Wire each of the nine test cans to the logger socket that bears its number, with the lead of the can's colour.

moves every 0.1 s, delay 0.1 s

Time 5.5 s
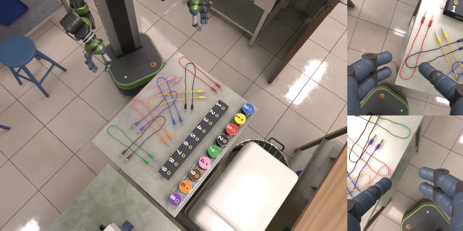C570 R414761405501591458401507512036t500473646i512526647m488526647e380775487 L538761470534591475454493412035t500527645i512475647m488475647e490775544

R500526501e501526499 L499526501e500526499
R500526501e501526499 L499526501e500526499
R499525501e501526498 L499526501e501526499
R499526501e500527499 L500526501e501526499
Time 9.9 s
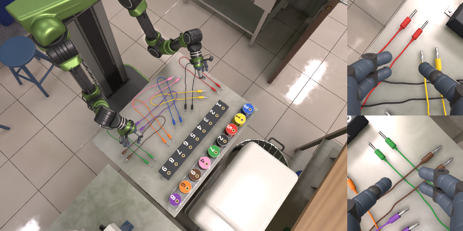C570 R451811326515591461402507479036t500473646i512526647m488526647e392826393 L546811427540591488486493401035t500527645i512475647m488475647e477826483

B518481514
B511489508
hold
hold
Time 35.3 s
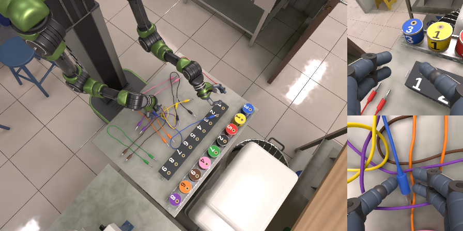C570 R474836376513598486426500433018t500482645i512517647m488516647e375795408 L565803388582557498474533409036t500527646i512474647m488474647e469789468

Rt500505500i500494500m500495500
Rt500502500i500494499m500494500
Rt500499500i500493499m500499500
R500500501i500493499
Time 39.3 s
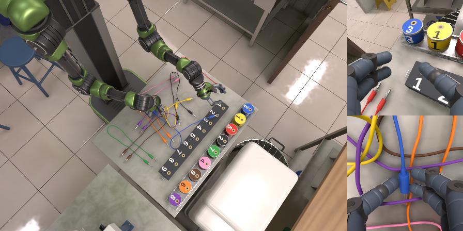C570 R474837378498600492429493430013t500483645i512515647m488512647e384794404 L565803388582557498474533409036t500527646i512474647m488474647e469789468

Ri500495500
Rt500503499i500496499m500496499
Rt500513495i500489496m500489496
Rt500522490i500482492m500482492
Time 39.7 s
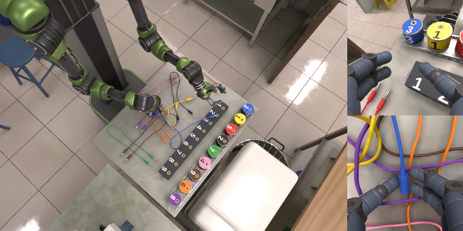C570 R474837378498600492429493430012t500484645i512514647m488512646e384794404 L565803388582557498474533409036t500527646i512474647m488474647e469789468

R499501501t500523488i500481491m500481491
Rt500521489
R500500500
R501498499500498499500
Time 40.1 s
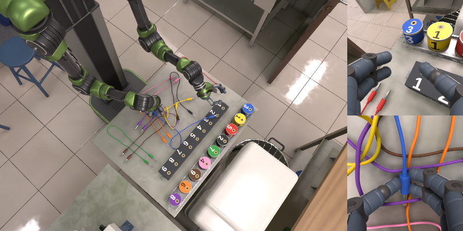C570 R474837378498600492429493430007t500487643i512513646m488511646e384794404 L565803388582557498474533409036t500527646i512474647m488474647e469789468

R504494495499496498500
R506488488497493498500
R507482481495487499500
R504479474494475501500
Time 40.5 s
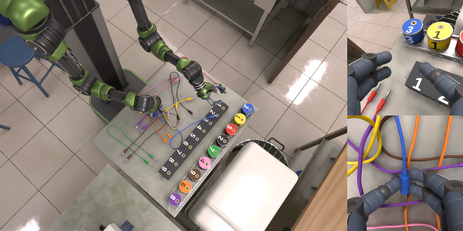C570 R475835376500600490433492426007t500487643i512512646m488511646e386794403 L565803388582557498474533409036t500527646i512474647m488474647e469789468

R499479469492464502500
R494483467489457502500
R491488467485455500500
R490492469480455495500
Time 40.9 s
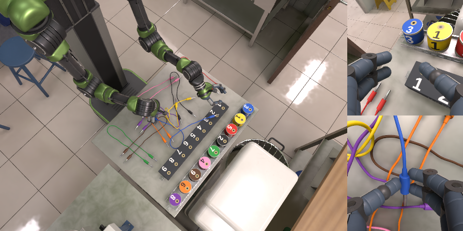C570 R475829365504598480468483407007t500487643i512512646m488511646e393793399 L565803388582557498474533409036t500527646i512474647m488474647e469789468

R491495471476455492500
R492498473474454492500
R493500473473452496500
R493501472473450500500
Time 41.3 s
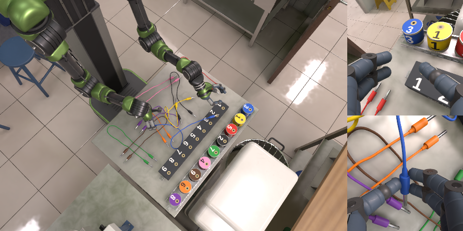C570 R473827354527589463516457411007t500487643i512512646m488511646e389793400 L565803388582557498474533409036t500527646i512474647m488474647e469789468

R495501472475448503500
R497503472480448506500
R499505472486448509500
R502507473493450510500
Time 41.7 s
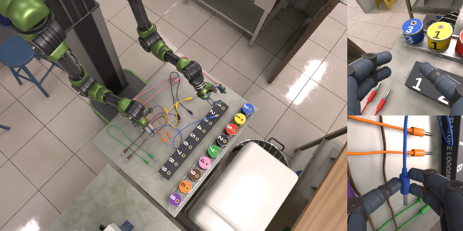C570 R472828344548579463561439450007t500487643i512512646m488511646e385794402 L565803388582557498474533409036t500527646i512474647m488474647e469789468

R504510476499454510500
R505513480504461510500
R504515485505470509500
R502513490505480507500
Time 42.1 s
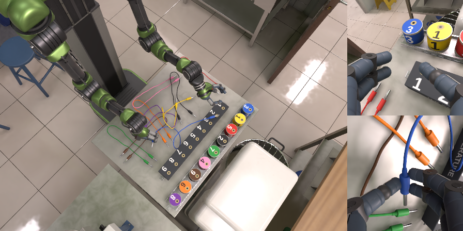C570 R473832336552585489584447489007t500487643i512512646m488511646e392792395 L565803388582557498474533409036t500527646i512474647m488474647e469789468

R501509495503489505500
R500504498502495503500
hold
hold
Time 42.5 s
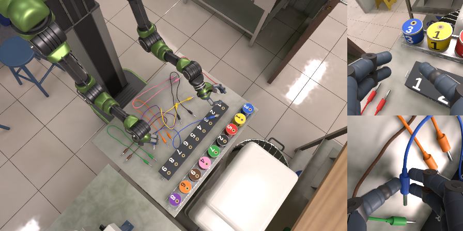C570 R473835334547588499588453499007t500487643i512512646m488511646e397790390 L565803388582557498474533409036t500527646i512474647m488474647e469789468

hold
Rt500512494i500489495m500488495 L497501496500498500500
Rt500502499i500498499m500498499 L494503491500496500500
Rt500499500i500501500m500501500 L489507480500492500500
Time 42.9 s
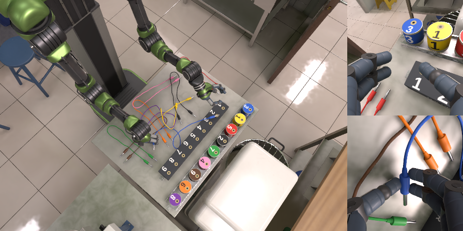C570 R473835334547588500588453499008t500487643i512513646m488511646e397790390 L565803388582557498475533409036t500527646i512474647m488474647e469789468

R500497501t500498500i500503500m500503500 L484512470500489501500
R499492501498500498500t500497500i500503500m500504500 L480520460500484501500
R499486500497501496500t500494500i500507500m500509500 L477528456500481500500
R497477500496505491500t500488501i500511500m500512500 L479533460500483500500
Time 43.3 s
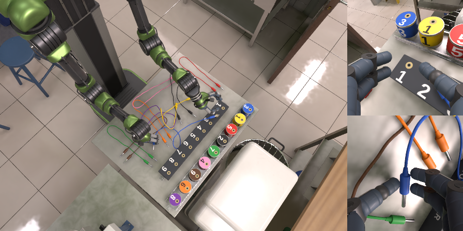C570 R474834334548588498588452500014t500484644i512516646m488514646e397790390 L560808377581558511488534407036t500527646i512474647m488474647e469787461

R496469499496512487500t500491501i500509500 L483533469499486500500
R493467498500525482500t500494501 L489527482499492500500
R492469497506537480500t500498501m500503500 L494520492499496500500
R491474496513545480500t500499501 L497512498
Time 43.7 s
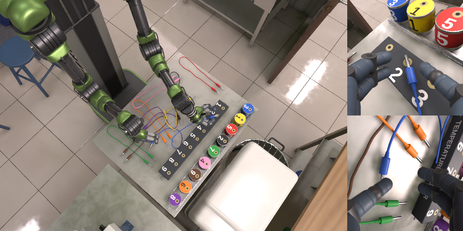C570 R473824333560579486578439486034t500474645i512525646m488525646e392792394 L554819367578558523503534406036t500527646i512474647m488474647e470782449

R490476494518549481500
R490478493523551483500
R490478492526551486500
R490477492528551489500
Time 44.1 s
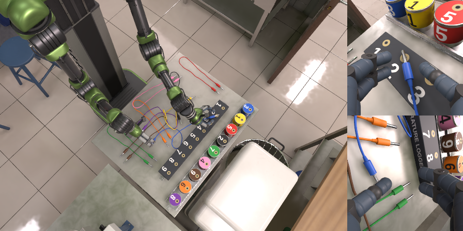C570 R469816330562570465540434437035t500473645i512526646m488526646e386793397 L554821367578558523504533406036t500527646i512474647m488474647e470781448

R490476491529551491500
R489476490529551492500
R489477490528551492500
R489478490526552491500
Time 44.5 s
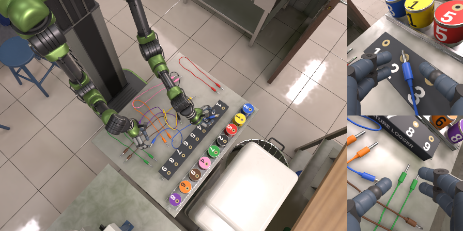C570 R466808327546577457485459410035t500473646i512526646m488526646e386793395 L554821367578558523503533406036t500527646i512474647m488474647e470781448

R488478489524554490500
R488478489522554489500
R487479489520553488500
R489482490518548489500
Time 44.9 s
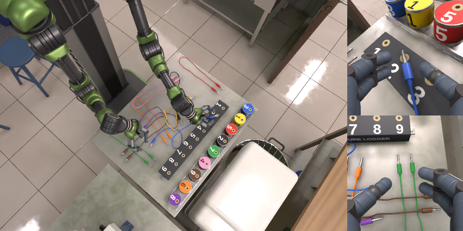C570 R462801322528585456430487430035t500473646i512526646m488526646e387793394 L554821367578558523503533406036t500527646i512474647m488474647e470781448

R490485491515542491500
R493488493511531493500
R495492496508521495500
hold
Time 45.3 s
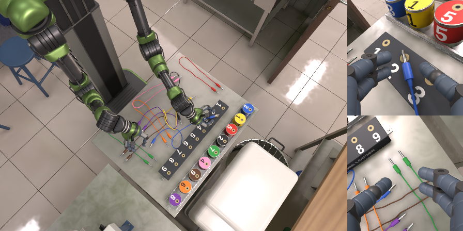C570 R458796319518590461405505469035t500473646i512526646m488526646e387793394 L554821367578558523503533406036t500527646i512474647m488474647e470781448

hold
R499499501500501500500
hold
hold
L499505501500499500500t500495500i500505500m500505500
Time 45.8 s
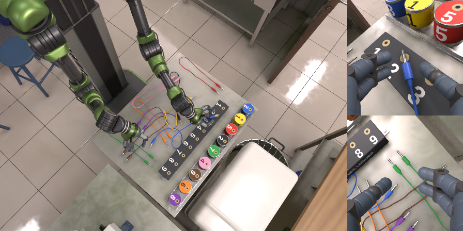C570 R458796319517591462404507475035t500473646i512526646m488526646e387793393 L554821367578558523503533406036t500527646i512474647m488474647e470781448

L499511501500498499500m500506500
L499515501t500495500i500506500
L500515501t500495500i500506500m500506500
L500511502500499500500t500495500i500506500m500506500
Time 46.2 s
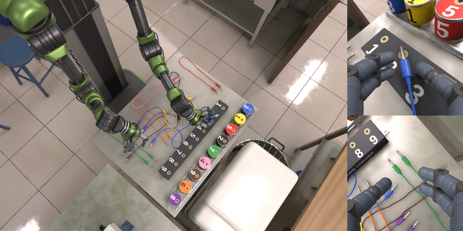C570 R458796319517591462404507475035t500473646i512526646m488526646e387793393 L554825367578557525505533406026t500523646i512479647m488479647e470781447

L500507502t500495500i500506500m500506500
R500499501 L499506503t500495500i500506499m500506499
Lt500496501i500506500m500506500
Lt500496501i500505500m500506500
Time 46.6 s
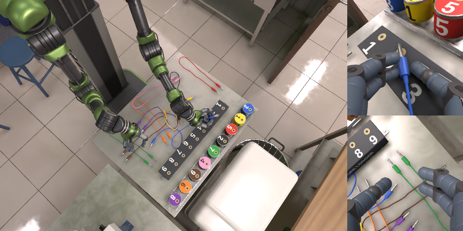C570 R458796319517591462404507475035t500473646i512526646m488526646e387793393 L554826367579557525506533406012t500515645i512486647m488486647e471780447

Lt500496501i500505500m500505500
Lt500501500i500505500m500501499
Li500505500m500500499
Li500505500
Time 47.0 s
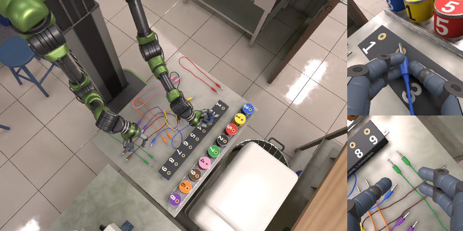C570 R458796319517591462404507475035t500473646i512526646m488526646e387793393 L554826367579557525506533406006t500513646i512491647m488487647e471780447

L500503503t500490497i500505497m500509497
Lt500482492i500511493m500516494
Lt500475487i500515491m500522491
Lt500479488m500522490
